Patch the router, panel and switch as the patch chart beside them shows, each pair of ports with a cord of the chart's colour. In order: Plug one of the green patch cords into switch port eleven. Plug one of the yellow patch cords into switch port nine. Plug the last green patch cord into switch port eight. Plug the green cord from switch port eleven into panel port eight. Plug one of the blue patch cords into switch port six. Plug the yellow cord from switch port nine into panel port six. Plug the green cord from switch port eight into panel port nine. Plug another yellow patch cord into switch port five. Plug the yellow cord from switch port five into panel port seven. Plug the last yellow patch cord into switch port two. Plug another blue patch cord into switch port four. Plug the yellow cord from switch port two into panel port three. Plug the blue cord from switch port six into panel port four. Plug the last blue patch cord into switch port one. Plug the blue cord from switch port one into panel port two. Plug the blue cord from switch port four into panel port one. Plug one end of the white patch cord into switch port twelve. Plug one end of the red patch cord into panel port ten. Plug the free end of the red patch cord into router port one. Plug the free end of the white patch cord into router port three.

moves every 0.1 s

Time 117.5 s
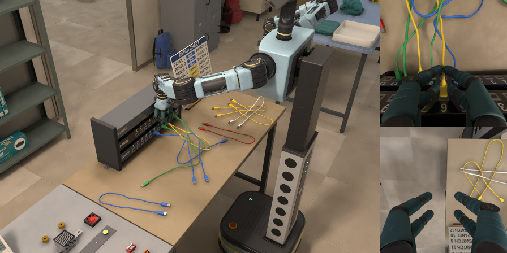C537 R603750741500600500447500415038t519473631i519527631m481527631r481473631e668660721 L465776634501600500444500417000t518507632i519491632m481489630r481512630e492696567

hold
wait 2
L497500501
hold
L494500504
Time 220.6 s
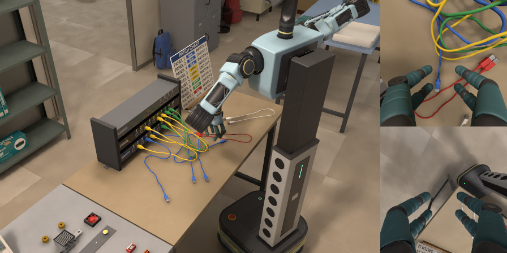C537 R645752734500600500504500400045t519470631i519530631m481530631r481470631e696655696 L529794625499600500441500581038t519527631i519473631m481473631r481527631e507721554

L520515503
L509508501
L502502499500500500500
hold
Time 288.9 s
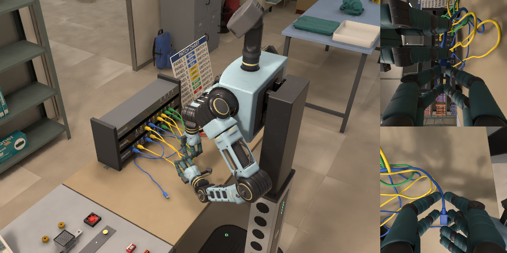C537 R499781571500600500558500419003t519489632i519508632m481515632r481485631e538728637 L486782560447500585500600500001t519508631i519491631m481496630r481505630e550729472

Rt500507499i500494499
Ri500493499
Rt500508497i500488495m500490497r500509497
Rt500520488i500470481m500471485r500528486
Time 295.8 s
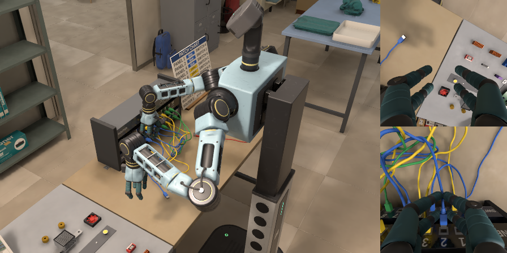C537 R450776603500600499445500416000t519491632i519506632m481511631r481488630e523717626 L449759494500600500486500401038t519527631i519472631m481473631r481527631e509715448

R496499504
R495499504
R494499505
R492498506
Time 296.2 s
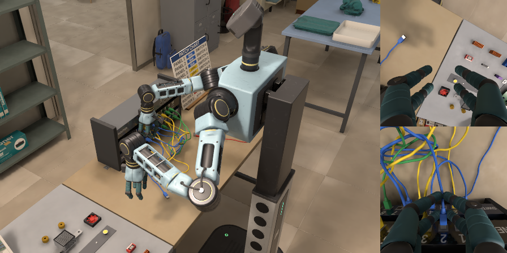C537 R448776604500600499445500416000t519490632i519506632m481511631r481488630e522715625 L449759494500600500486500401038t519527631i519472631m481473631r481527631e509715448

R490498508501500501500
R488498508
R490499507
R494500505
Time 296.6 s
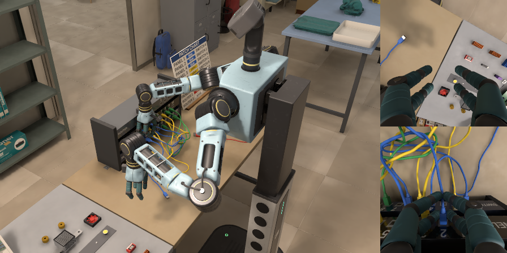C537 R446776605501600500445500416000t519490632i519506632m481511631r481488631e520713623 L449759493500600500486500401038t519527631i519472631m481473631r481527631e509715448

R497500504m500458465
R498499502 L498500502
R499499502
hold
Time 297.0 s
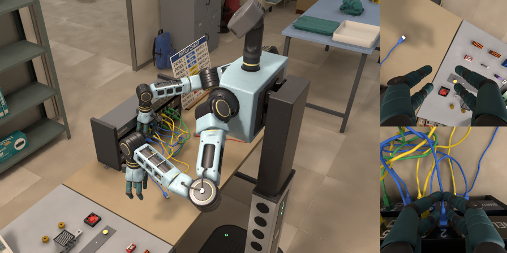C537 R446776605500600500445500416000t519490632i519506632m481511631r481488631e520713623 L449759494500600500486500401038t519527631i519472631m481473631r481527631e508715448

hold
hold
R500499501t499533477i500456460m500459466r500542467
R502497501t499523485i500467474m500468478r500532479
R509488501500500500500t499501496i500495494m500493495r500508495
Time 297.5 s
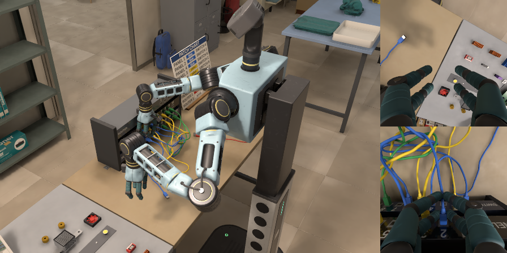C537 R447776605500600500445500416000t519490632i519506632m481511631r481488631e521714624 L449759494500600500486500401038t519527631i519472631m481473631r481527631e508715448

R520478502t499485499i500518499m500514500r500488500
R541472504t499482500i500523500m500516500r500484501
R563472507t500482501i500523501m500516500r500482501
R576480514t500492500i500512500m500509500r500490501
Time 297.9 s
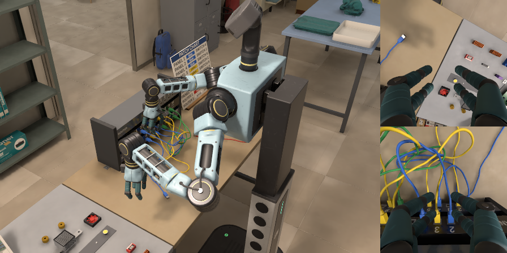C537 R457768606499600500445500416033t518474631i519523631m481525631r481476631e529719635 L449759494500600500486500401038t519527631i519472631m481473631r481527631e509715448

R578486521i500504500m500503500r500497500
R574490530t500501500m500499500e557504550
R571491537e559493551
R569491543
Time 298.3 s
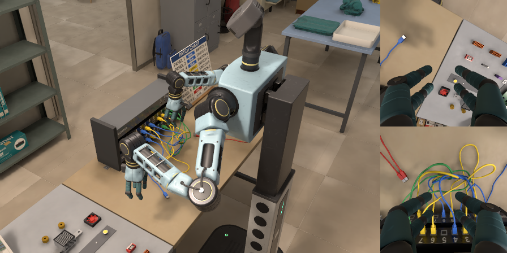C537 R482764616498600500445499416039t518473631i519528631m481527631r481473631e549723652 L449759494500600500486500401038t519527631i519472631m481473631r481527631e509715448

R569490546
R568489548
R567490548
R567490548
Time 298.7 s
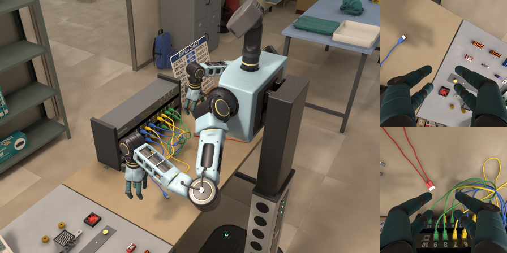C537 R505760632499600500445499416039t518473631i519528631m481527631r481473631e574716665 L449759494500600500486500401038t519527631i519472631m481473631r481527631e509716448

R566490548
R567489548
R567489547500500499500
R566489547
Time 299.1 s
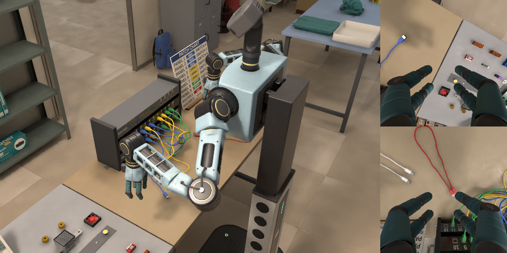C537 R527757649499600500445499416039t518473631i519528631m481527631r481473631e601695670 L449759494500600500486500401038t519527631i519472631m481473631r481527631e508716448

R565489547
R564489546e542411468
R562489544
R552490538
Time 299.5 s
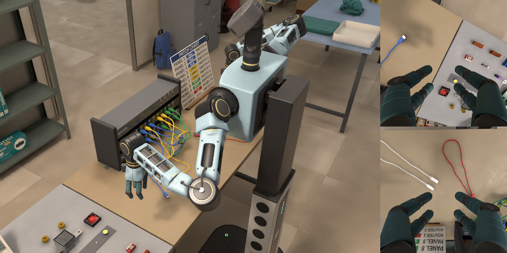C537 R549754665499600500445499416039t518473631i519528631m481527631r481473631e618664661 L449759494500600500486500401038t519527631i519472631m481473631r481527631e508715448

R540493529
R524496518
hold
hold
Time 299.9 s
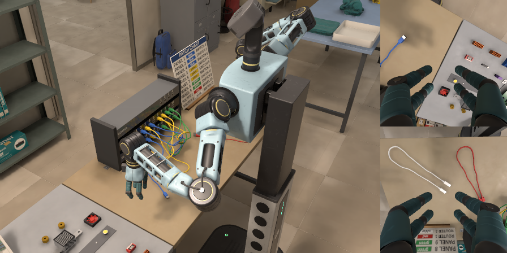C537 R560752673499600500445499416039t518473631i519528631m481527631r481473631e621655654 L449759494500600500486500401038t519527631i519472631m481473631r481527631e508715448

hold
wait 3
R500500499
hold
R500500499
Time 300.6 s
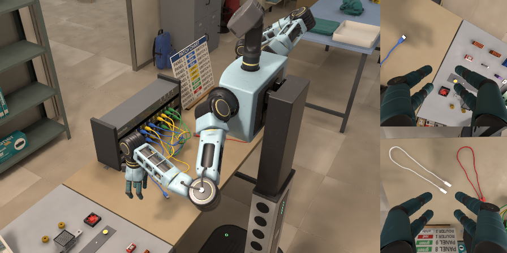C537 R559752673500600500445500416039t518473631i519528631m481527631r481473631e621655654 L449759494500600500486500401038t519527631i519472631m481473631r481527631e508715448

hold
hold
B504499500
B515497499
B529494498
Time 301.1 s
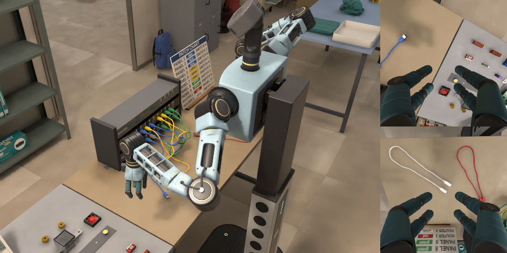C537 R559751673499600500445500416039t518473631i519528631m481527631r481473631e620656656 L448759495500600500486500401038t519527631i519472631m481473631r481527631e507715450

B536492498
B532493499
B520496499
hold
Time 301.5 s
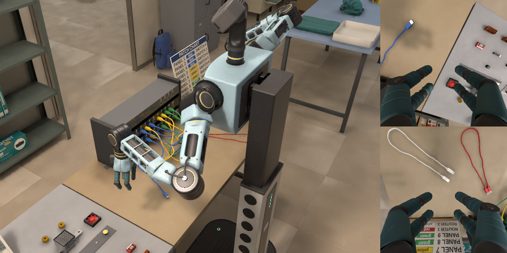C537 R547753685500600499445499417039t518473631i519528631m481527631r481473631e611656665 L436759507501600499486499401038t519527631i519472631m481473631r481527631e497715459

hold
hold
hold
hold
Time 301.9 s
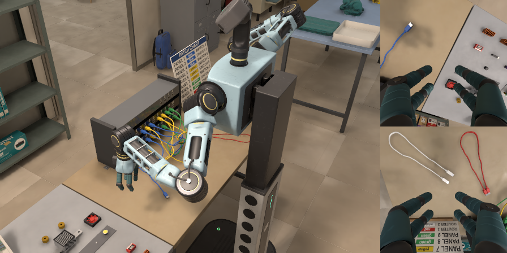C537 R551751682499600500445500417039t518473631i519528631m481527631r481473631e611655664 L439759504500600501486500401038t519527631i519472631m481473631r481527631e497716459

hold
hold
hold
hold
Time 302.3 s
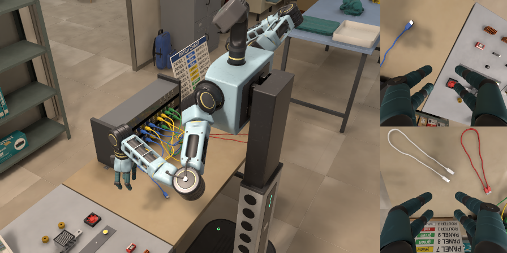C537 R549752683500600500445500417039t518473631i519528631m481527631r481473631e611656665 L437759506500600500486500401038t519527631i519472631m481473631r481527631e497715459

hold
hold
hold
B500499500
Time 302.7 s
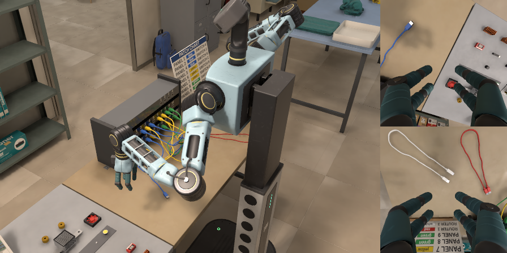C537 R549752683500600500445500417039t518473631i519528631m481527631r481473631e611656664 L438759505500600500486500401038t519527631i519472631m481473631r481527631e497715459

B500490500
B501478501
B502471502
B501475502
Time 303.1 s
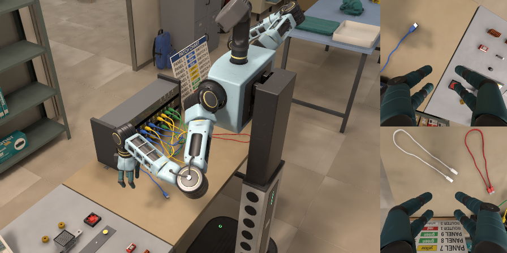C537 R552752688500600500445500417039t518473631i519528631m481527631r481473631e614656671 L441759510500600501486501401038t519527631i519472631m481473631r481527631e501715465

hold
hold
hold
hold
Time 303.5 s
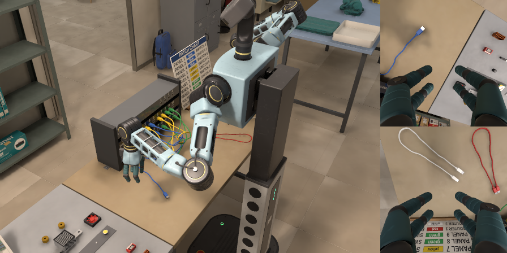C537 R554752692500600500445500417039t518473631i519528631m481527631r481473631e616655674 L443759514500600500486500401038t519527631i519472631m481473631r481527631e503715468

hold
hold
hold
hold
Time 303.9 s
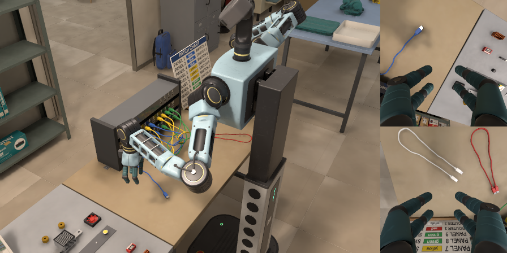C537 R554752692500600500445500417039t518473631i519528631m481527631r481473631e616656674 L443759514500600500486500401038t519527631i519472631m481473631r481527631e503715467

hold
hold
hold
hold
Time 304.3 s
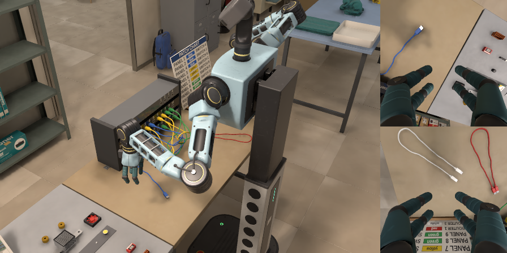C537 R554752692500600500445500417039t518473631i519528631m481527631r481473631e616656674 L443759513500600500486500401038t519527631i519472631m481473631r481527631e503715467

hold
B500495500
B499484500
B499472500
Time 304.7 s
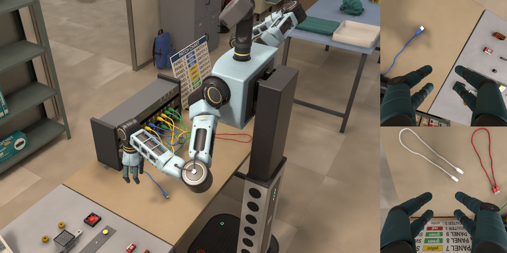C537 R554752692500600500445500417039t518473631i519528631m481527631r481473631e617656676 L444759514500600500486500401038t519527631i519472631m481473631r481527631e504715470

B499469500
B499477500
hold
hold
